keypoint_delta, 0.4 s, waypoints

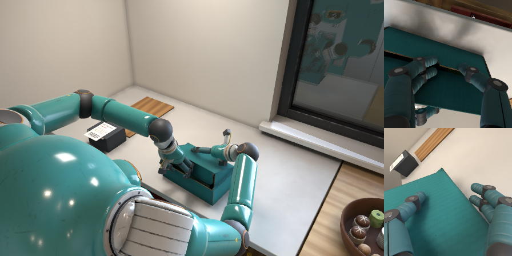R 52 755 950, -55 50 67, 83 44 35, 76, tips 0 -47 145, 12 46 146, -12 45 146. L -41 763 847, 21 94 27, -90 8 43, 36, tips 0 27 145, 12 -26 147, -12 -27 147. Base. Camera 847, 0 56 83, 100 -1 0

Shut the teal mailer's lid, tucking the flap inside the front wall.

R488513487514506515524462529t500500501i500500500m500500501 L495501495497501501505501497t500500500i500500500m500498500 B500500500
